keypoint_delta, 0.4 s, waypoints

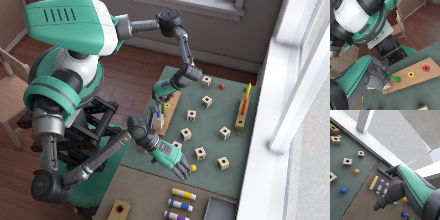R 27 983 556, 0 100 0, 95 0 -31, 96, tips 15 -12 123, 21 106 124, 4 106 125, -13 107 122, -28 104 102. L 1 1033 888, 0 100 -1, 98 0 -19, 2, tips 19 -36 123, 25 -54 126, 6 -52 124, -10 -43 56, -22 -42 51. Base. Camera 1157, 1 78 63, 100 -1 0

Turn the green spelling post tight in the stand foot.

R500500500500499502500499501 L501499499489501495508500512t493486495i496512495m500504498r500500500l501501501 B500499500
